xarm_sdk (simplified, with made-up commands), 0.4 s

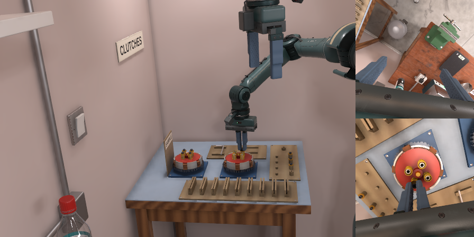R 370 -435 88, 0 0 -100, 82 -58 0, 9. L 516 213 537, 0 0 -100, 0 100 0, 110. Base. Camera 823 1022 724, -14 -94 -31, -98 18 -9
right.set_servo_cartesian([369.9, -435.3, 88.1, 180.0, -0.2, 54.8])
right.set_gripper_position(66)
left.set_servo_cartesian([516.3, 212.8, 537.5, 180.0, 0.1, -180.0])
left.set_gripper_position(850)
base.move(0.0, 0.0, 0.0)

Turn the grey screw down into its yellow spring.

right.set_servo_cartesian([369.9, -435.0, 88.3, 180.1, -0.1, 99.2])
right.set_gripper_position(182)
left.set_servo_cartesian([516.4, 212.6, 537.4, 180.0, 0.1, -180.0])
